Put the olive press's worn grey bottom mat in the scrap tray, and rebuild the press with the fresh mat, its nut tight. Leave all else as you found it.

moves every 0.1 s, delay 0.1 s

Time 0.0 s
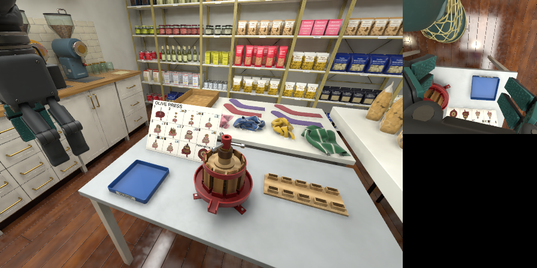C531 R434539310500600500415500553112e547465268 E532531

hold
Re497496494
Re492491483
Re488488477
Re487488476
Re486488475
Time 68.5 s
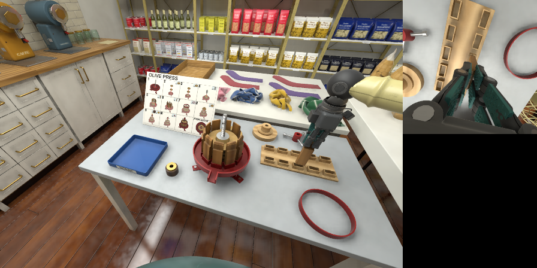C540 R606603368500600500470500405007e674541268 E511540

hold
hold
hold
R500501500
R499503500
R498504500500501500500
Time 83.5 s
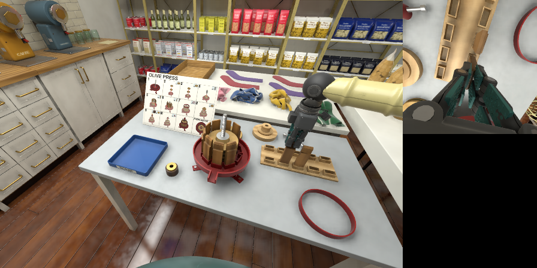C540 R591608373500600499469500405007e668539280 E511540

R500505500
hold
R499500500
hold
hold
R499500500501500500516
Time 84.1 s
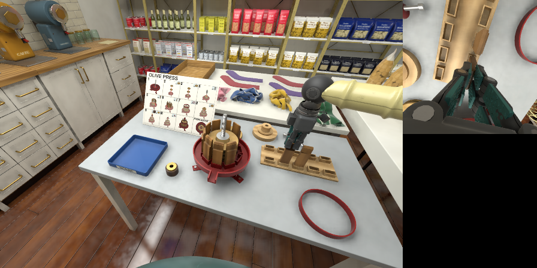C540 R591609373500600499469500405007e668540281 E511540

hold
R500499500500500500500
hold
hold
hold
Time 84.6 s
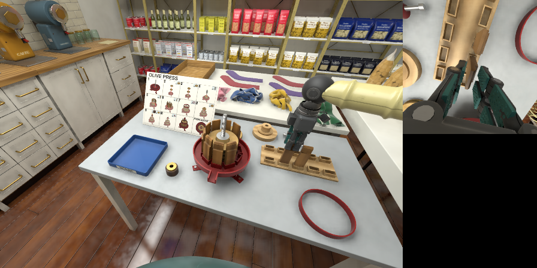C540 R591609373500600500469500405023e668540280 E511540

R499487500
R498474500
R494463498500495500500e496487499
R486461496500490500503e495487501
R470473493500488500500e490487510
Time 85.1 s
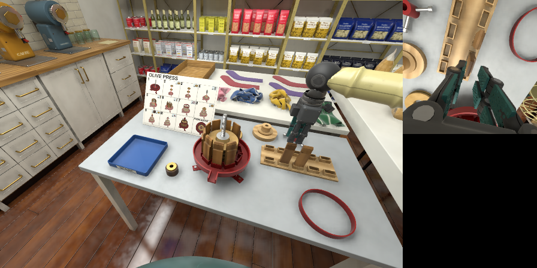C540 R588595372500600500476500403026e666534280 E511540

R456488490500488500500e486488518
R449494488499488500500e483488522
R449494487499487500500e481488523
R449494487500487500500e480489524
R449494487500487501503e479489524
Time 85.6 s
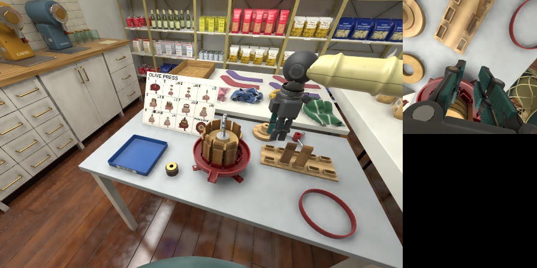C540 R562590365501600500500500400026e657527291 E511540

R450494488500488501500e477488524
R451494488500488500500e475489525
R449494487500487501500e473489526
R451495488500488501500e472490525
R460495490500490501500e476492520
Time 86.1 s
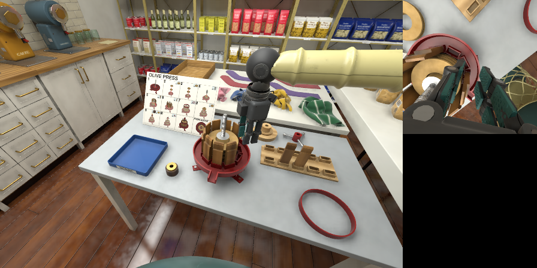C540 R535587358501600501524500403029e642521305 E511540

R470497492499492501503e481494515
R483498496e489497509
R494499499500499500500e497500503
hold
hold
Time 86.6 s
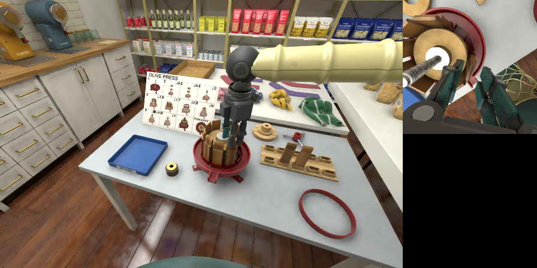C540 R526586356501600500531500405032e637519310 E511540

hold
hold
R500507500
R500514500
R499517500
R499515500
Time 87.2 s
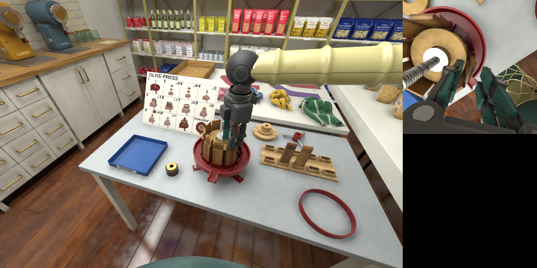C540 R526589356501600500531500405032e637520310 E511540

R500509499
hold
hold
R499499500500500500467
hold
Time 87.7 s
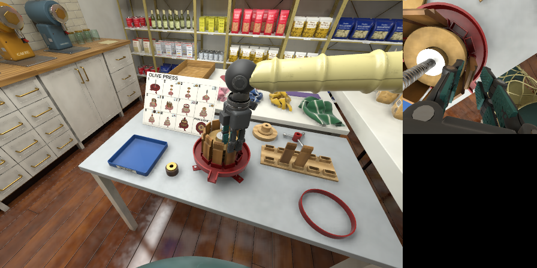C540 R526593356500600500531500405032e637521311 E511540

hold
hold
R500500500
hold
hold
hold
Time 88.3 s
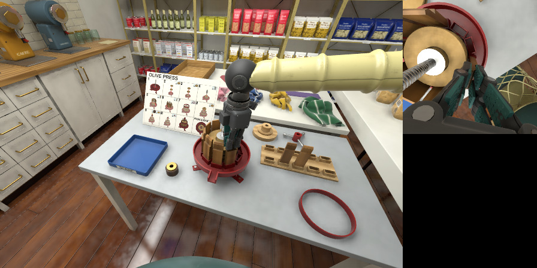C540 R526593356500600500531500405007e637521311 E511540

R500494500e501501500
R500487500
R500481500
R501478499
R511481491500502500500e511494486
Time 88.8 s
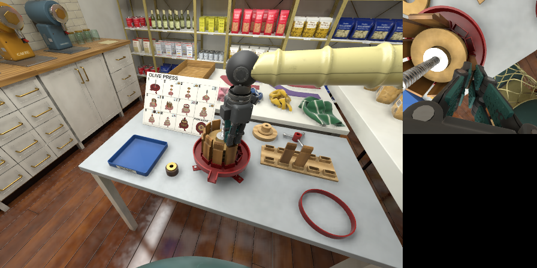C540 R526586356500600500531500405007e637519309 E511540

R524486485500505500500e522499477
R535494497500508500500e525505476
R540500515500511500500e522509480
R541503525499512500500e519510484
R541503525500512499500e517509485
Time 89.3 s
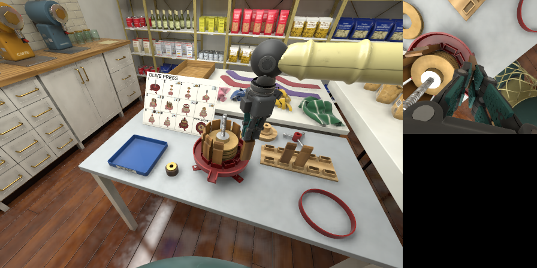C540 R545583359499600500515500401007e649522298 E511540

R542503524500513499500e516509486
R542502525500513499500e514509487
R542503525500513499500e513509488
R540505523501512499500
R536512521501513499500
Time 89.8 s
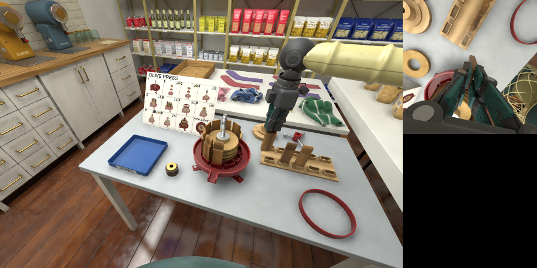C540 R568585372500600499491499400007e657527291 E511540

R531522519501515499500
R517531511500513499500e506514500
R505534503500510500500e504515503
R500529500501506500500e502510503
R499520500501503500500e501506502
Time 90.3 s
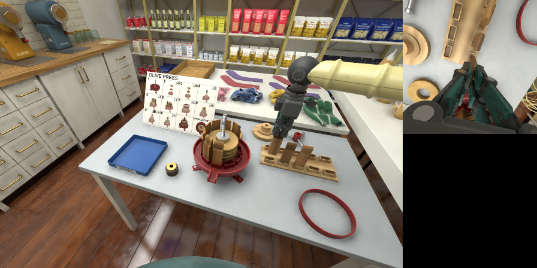C540 R577600377500600500470500405007e660533290 E511540

R499510499e500504502
hold
hold
R499500500
hold
R499502500
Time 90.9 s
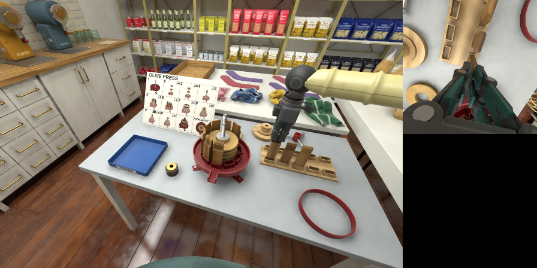C540 R577603377500600500469500405007e660534291 E511540

R499504500
R499505500
R499505499
R499505499
R499505500
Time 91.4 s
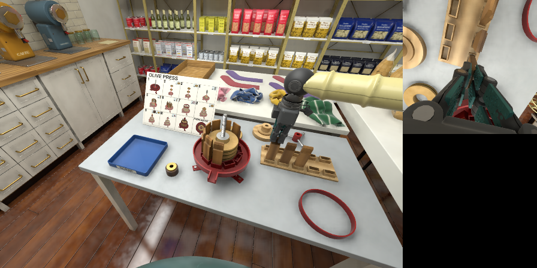C540 R577606377500600500469500405007e660535291 E511540

R499505500
R500505500
R500505500
R499505500
R499503500
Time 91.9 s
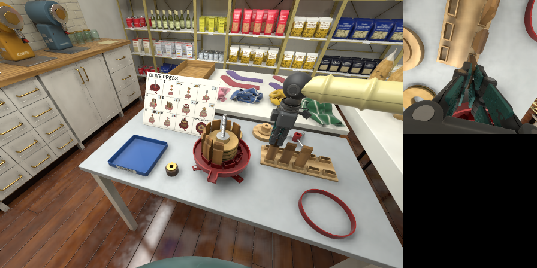C540 R577609377500600500469500405007e660536292 E511540

hold
hold
R500500500500500499516
hold
R499500500500500500500
hold
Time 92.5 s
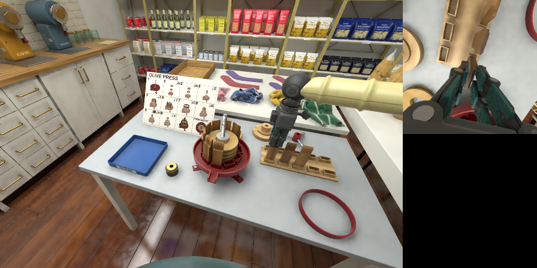C540 R577609377500600500469500405024e660536292 E511540

hold
hold
R500487500e500499499
R497475500500499499505e498493499
R485469499501493496500e490483506
R472468499503486493505e480476514
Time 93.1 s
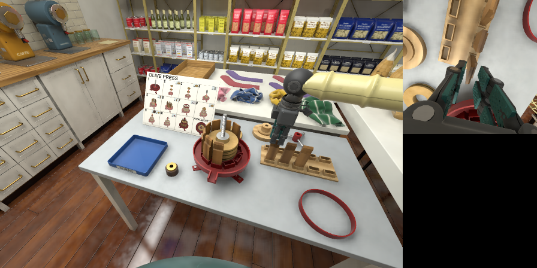C540 R576602377501600501471501404029e658532293 E511540

R463470499504482490500e474473519
R460471498504480489506e469472522
R459471498504479488500e467471522
R458472498504479489505e466472520
R458472498504479489500e465472517
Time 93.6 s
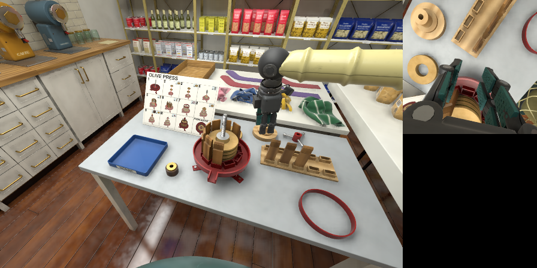C540 R555586376519598512508510401043e642517303 E511540

R459472498504479489505e464473516
R459472499504480489500e465474513
R459473499504479489506e464475512
R461477499505479489500e466478510
R463484499505478488506e468481509
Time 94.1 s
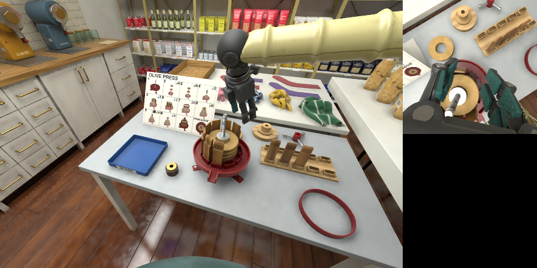C540 R532571375531590530549511413057e622503310 E511540

R472503499505477488500e476490509
R482522500505477488505e486500510
R493536500504478489500e494509511
R498542500504481491500e498512510
R500536500503488494500e499511509
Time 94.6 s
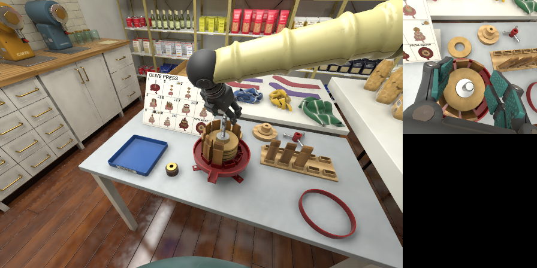C540 R521580375534579551582502442068e614503316 E511540

R500526499501494497500e499510508
R500514499
hold
hold
hold
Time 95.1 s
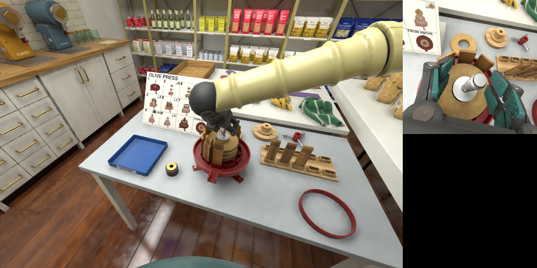C540 R521589375533577555586500449068e614505318 E511540

R500507500
R500514500
R500517500e499509507
R500516500e499510507
R500509500
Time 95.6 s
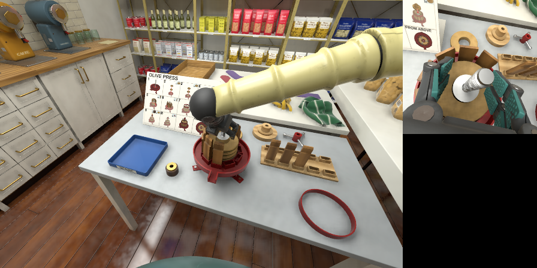C540 R522595375533577555586500449068e613509321 E511540

hold
hold
R500500500500500500460
R500500500500500500460
R500500499500500500460
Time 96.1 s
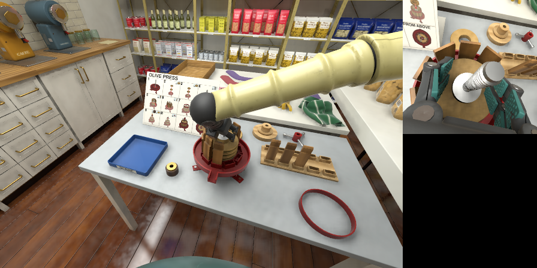C540 R522596375533577555586500449060e613509321 E511540

R500500499500500500460
R500500500500500500490
R500500501500500500490
R499500501500500500490
R499500500
